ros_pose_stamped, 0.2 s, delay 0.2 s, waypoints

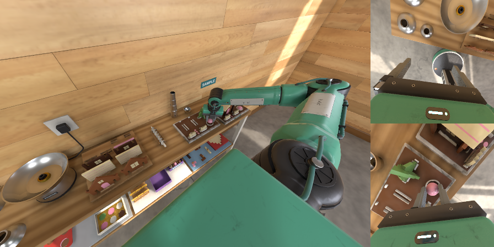R 459 -536 54, 18 -19 -97, -75 -66 -1, 31. L 449 373 315, 0 0 -100, 0 -100 0, 110. Base. Camera 116 -51 600, 54 -44 -71, -63 -78 0
right_pose: {position: {x: 0.4587, y: -0.5364, z: 0.0540}, orientation: {x: 0.904, y: -0.407, z: 0.120, w: 0.051}}
right_gripper: {position: 0.0311}
left_pose: {position: {x: 0.4493, y: 0.3729, z: 0.3150}, orientation: {x: 1.000, y: 0.000, z: -0.002, w: 0.000}}
left_gripper: {position: 0.1100}
base: {forward: 0.0000, left: 0.0000, turn_left: 0.000}

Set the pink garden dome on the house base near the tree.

right_pose: {position: {x: 0.4593, y: -0.5368, z: 0.0404}, orientation: {x: 0.904, y: -0.407, z: 0.120, w: 0.051}}
right_gripper: {position: 0.0290}
left_pose: {position: {x: 0.4492, y: 0.3733, z: 0.3149}, orientation: {x: 1.000, y: 0.000, z: -0.001, w: 0.000}}
base: {forward: -0.0005, left: 0.0005, turn_left: 0.000}
